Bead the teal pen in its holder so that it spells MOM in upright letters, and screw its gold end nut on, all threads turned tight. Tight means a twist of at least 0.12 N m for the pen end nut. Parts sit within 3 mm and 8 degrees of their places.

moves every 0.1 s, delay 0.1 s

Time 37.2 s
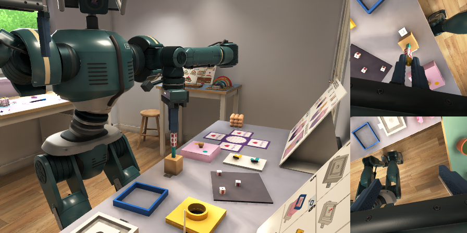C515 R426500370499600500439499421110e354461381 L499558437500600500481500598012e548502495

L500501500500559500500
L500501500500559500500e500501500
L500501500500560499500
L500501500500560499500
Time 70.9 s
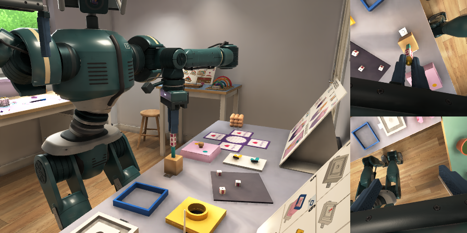C515 R426500370499600500439499421110e354460381 L499559437500600500475500597012e548503495

L500500500500560500500
L500500500500559500500
L500500500500559500500
L500500500499560500500e499499500
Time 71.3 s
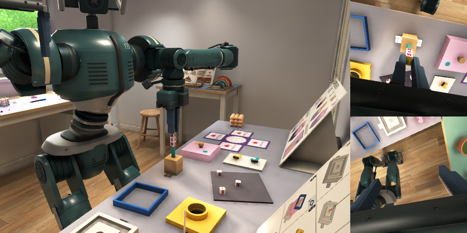C515 R426500370499600500439499421110e354460381 L499559438500600501569500573012e548504495

L500500500499556500500
L500500500500535500500
hold
hold
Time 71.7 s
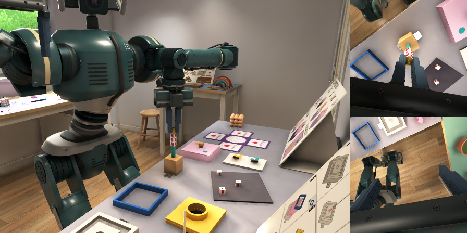C515 R426500370499600500439499421110e354461381 L499560438500600500596500527012e548504495

hold
L499500500499505500500
L499500500499511500500
L500500499500513500500
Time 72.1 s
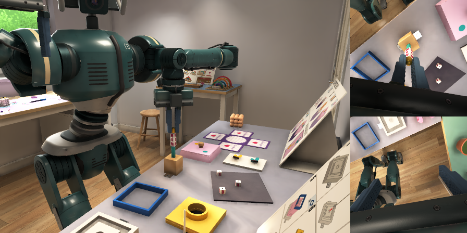C515 R426500370499600500439499421110e354461381 L499560438500600500598500522012e548504495

L500500499500513500500
L500500500500512500500
L500500500500512500500
L500500500500513500500
